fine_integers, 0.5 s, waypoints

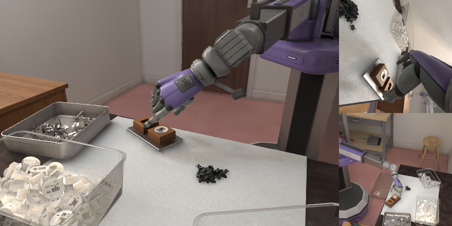R 719 316 71, 25 -57 -79, 91 41 -1, 54, tips 15 -3 122, 16 98 120, 6 36 87, -8 31 78, -18 32 70. Camera 894 884 353, -29 -86 -41, -94 33 -1
71876,31593,7131,13782,21368,-4859,5441,1503,-260,12212,1568,9758,12030,613,3604,8667,-825,3142,7828,-1832,3227,7040

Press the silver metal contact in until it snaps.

71204,31043,6593,15691,23597,-3462,2678,1620,1717,10661,1586,7827,10520,610,3586,8678,-826,3152,7752,-1811,3232,7067
